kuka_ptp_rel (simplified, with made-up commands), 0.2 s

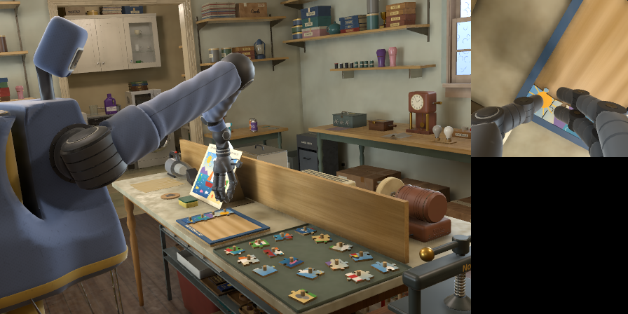R joints 110 -4 -121 81 -61 25 -22, 787 194 98, -1 -1 -100, -95 -30 1, 17, tips 0 -21 177, 15 20 178, -15 18 178. Torso joints 641. Base. Camera -372 -1386 656, 60 78 -20, 78 -62 -8

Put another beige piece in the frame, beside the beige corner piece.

PTP_REL {A1 1.09, A2 5.89, A3 1.98, A4 6.45, A5 -1.84, A6 -2.31, A7 9.27}
GRIP(16.7)
SET_torso({t1 -1.3})
